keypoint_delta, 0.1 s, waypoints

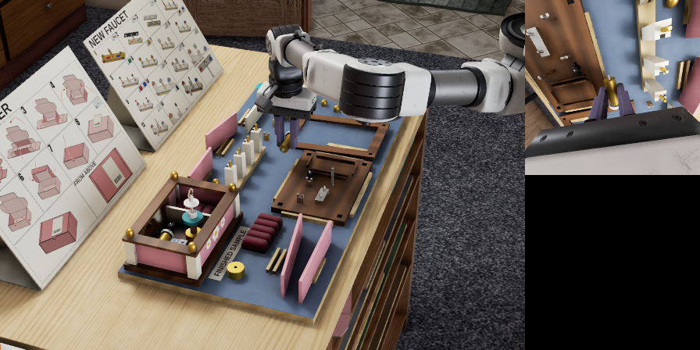R 28 977 1519, 0 100 0, -94 0 34, 17. Base. Camera 1060, -1 57 82, 100 2 0

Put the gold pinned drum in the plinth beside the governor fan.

R511497460496501501505501499 B501500500
